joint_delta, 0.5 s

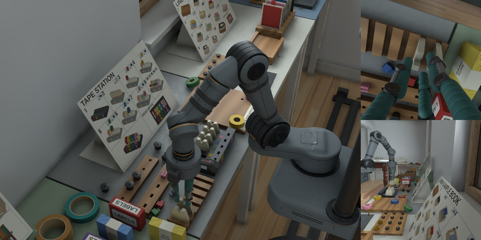R joints -15 -37 14 124 -13 50 -20, 384 266 92, 0 0 -100, -86 50 0, 28. Torso joints 668. Base. Camera -16 1084 1232, 33 -67 -67, -90 -44 -1

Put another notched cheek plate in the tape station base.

R504498508509510476503500 B500500500
